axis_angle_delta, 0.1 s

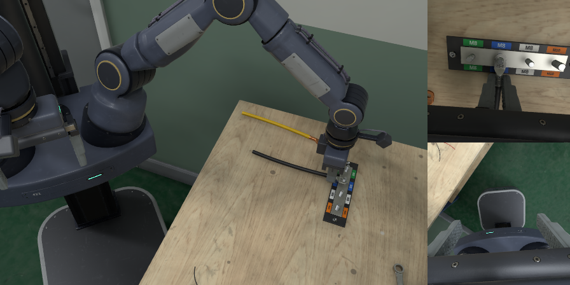R 377 3 303, 0 0 -100, 0 -100 0, 110. L 408 591 27, 4 5 -100, 70 -71 -1, 9. Camera 842 101 796, -62 26 -74, 39 92 0

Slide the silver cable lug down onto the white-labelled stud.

right rotation: 0.69 -0.73 0.00 0.1
left position: 0.1 0.0 0.6; rotation: -0.97 0.24 0.04 0.7; gripper: 0.0
